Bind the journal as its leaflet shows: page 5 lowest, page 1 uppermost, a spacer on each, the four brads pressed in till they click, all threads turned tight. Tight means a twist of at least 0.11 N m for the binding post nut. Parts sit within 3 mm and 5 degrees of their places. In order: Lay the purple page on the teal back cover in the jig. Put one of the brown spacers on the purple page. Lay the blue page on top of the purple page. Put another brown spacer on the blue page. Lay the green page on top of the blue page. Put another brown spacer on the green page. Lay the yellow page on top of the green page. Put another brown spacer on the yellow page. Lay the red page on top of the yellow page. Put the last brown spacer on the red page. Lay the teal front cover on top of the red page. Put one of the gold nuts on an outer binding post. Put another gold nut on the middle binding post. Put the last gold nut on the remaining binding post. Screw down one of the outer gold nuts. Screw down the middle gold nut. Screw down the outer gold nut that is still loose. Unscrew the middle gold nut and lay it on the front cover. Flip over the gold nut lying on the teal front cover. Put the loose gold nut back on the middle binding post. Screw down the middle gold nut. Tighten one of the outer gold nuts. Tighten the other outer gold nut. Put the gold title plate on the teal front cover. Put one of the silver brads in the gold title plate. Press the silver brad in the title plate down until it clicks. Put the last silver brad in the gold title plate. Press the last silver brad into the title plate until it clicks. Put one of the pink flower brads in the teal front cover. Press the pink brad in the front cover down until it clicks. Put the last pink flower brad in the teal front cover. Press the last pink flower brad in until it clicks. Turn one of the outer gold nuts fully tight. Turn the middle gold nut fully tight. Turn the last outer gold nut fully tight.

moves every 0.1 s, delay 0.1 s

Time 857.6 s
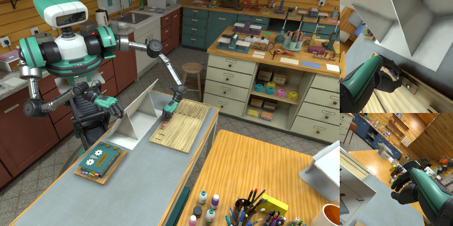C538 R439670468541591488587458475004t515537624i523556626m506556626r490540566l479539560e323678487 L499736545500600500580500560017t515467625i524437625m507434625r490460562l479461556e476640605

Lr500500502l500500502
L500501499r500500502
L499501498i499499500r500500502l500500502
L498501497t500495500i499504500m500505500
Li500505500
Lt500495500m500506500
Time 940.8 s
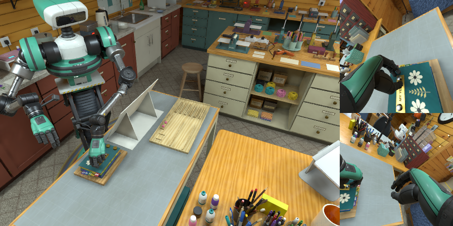C538 R377674421517597480564474427004t515537624i523556626m506556626r490540566l479539560e287672485 L407722435498600501497499600021t515471624i524435625m506436625r490460566l479461559e439658537

hold
L501491500t500501500i500499500m500499500e507492499
L502472500499500500500e514485501
L508456503495500499500t500501500m500499500
L517449508490499497500
L526452513487499495500
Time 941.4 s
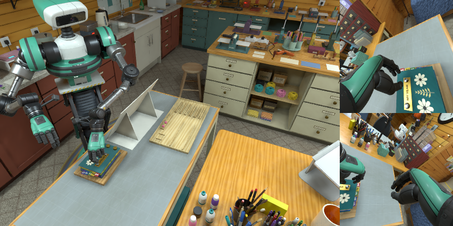C538 R377673421517597480564474427004t515537624i523556626m506556626r490540566l479539560e287672485 L409710436500600496497504600023t515472624i524434625m506434625r490460566l479461559e443654538

L531453515486500494500
L535458517487501494500e537486531
L539463518488503493500e535485534
L542467520490504492500e532484536
L545471522493506492500e529482537
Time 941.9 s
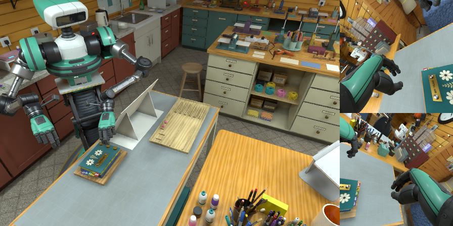C538 R377674421517597480564474427004t515537624i523556626m506556626r490540566l479539560e287673485 L426688444510596474501526596023t515472624i524434625m506434625r490460566l479461559e462648553

L546476524497507492500e526479537
L548481525500509492500
L548485526503510492500
L549489528506512493500
L548494531509513494500
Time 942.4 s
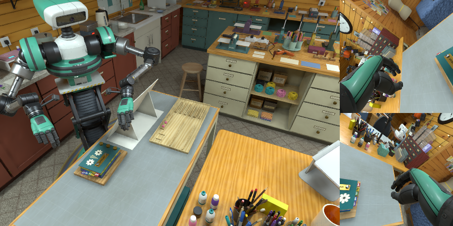C538 R377673421517597480564474427004t515537624i523556626m506556626r490540566l479539560e287672485 L450677456519593469518528594023t515472624i524434625m506434625r490460566l479461559e474639572

L548498533511513494500
L545504535513514495500
L543508536514515496500
L540512538515515498500
L537517540515514499500
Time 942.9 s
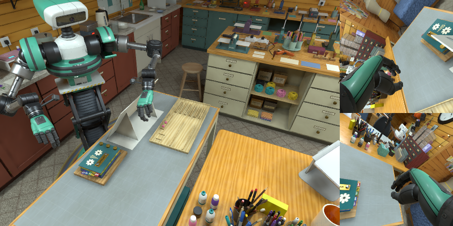C538 R377674421517597480564474427004t515537624i523556626m506556626r490540566l479539560e287672485 L472677474521596483542507590023t515472624i524434625m506434625r490460566l479461559e477632586

L534521542514513501500e501497513
L531524543513512501500
L527527543511512502500
L523531544510511503500
L521533544508509504500
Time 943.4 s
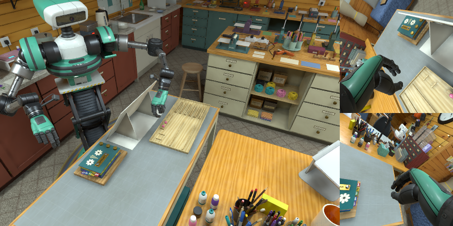C538 R377674421517597480564474427004t515537624i523556626m506556626r490540566l479539560e287672485 L488688496517598499561490579023t515472624i524434625m506434625r490460566l479461559e478632593

L517534544506507505500
L514537544504506505500
L511538544502505506500
L509541543501504506500
L506543540499502506500
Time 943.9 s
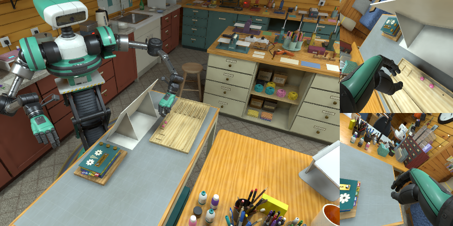C538 R377674421517597480564474427004t515537624i523556626m506556626r490540566l479539560e287672485 L495706518508600504570491571023t515472624i524434625m506434625r490460566l479461559e477636602

L504546538498501505500
L503548536497501505500
L502539528498501504500
L501521514
L500506503499500501500
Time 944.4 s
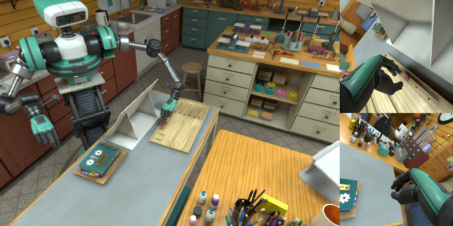C538 R377673421517597480564474427004t515537624i523556626m506556626r490540566l479539560e287672485 L496726534500600500572500570023t515472624i524434625m506434625r490460566l479461559e475640609

hold
hold
L498511499e501499497
L496520499
L496522499
